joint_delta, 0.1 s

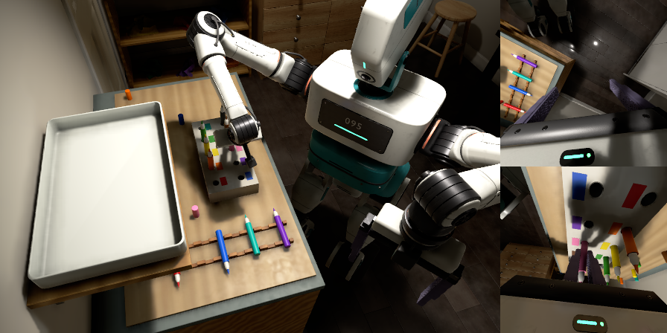R joints 135 42 -133 123 -60 104 10, 274 -325 100, -37 -49 -79, 80 -60 0, 17. L joints 141 30 -125 70 -49 101 -149, 492 246 281, 0 0 -100, 0 100 0, 128. Torso joints 234. Base. Camera 865 202 929, -51 -39 -77, -61 79 0

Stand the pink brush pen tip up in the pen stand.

R475497493504480479510483 B500500500
